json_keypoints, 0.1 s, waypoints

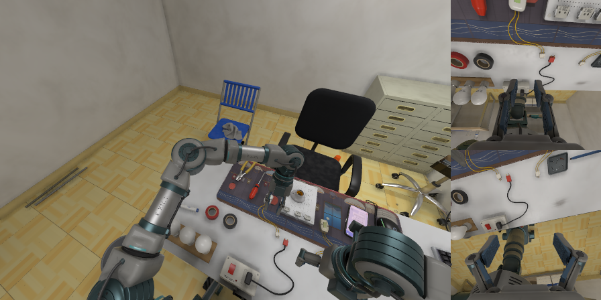R 367 -110 983, 0 0 -100, 0 -100 0, 96. L 515 58 873, -39 -11 -91, 20 -98 3, 32. Base. Camera 197 46 1477, 55 40 -73, 59 -81 0
{"right": {"points": [367.2, -110.0, 1103.4, 367.1, -52.1, 983.3, 367.1, -168.1, 983.4]}, "left": {"points": [561.5, 71.0, 982.6, 519.8, 33.0, 873.6, 509.2, 83.8, 872.3]}, "base": [0.0, 0.0, 0.000]}

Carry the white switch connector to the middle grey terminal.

{"right": {"points": [367.0, -110.2, 1102.8, 366.9, -52.2, 982.8, 366.9, -168.2, 982.8]}, "left": {"points": [568.9, 43.5, 929.6, 515.9, -0.4, 828.0, 502.1, 49.6, 826.8]}, "base": [0.3, 0.9, 0.001]}
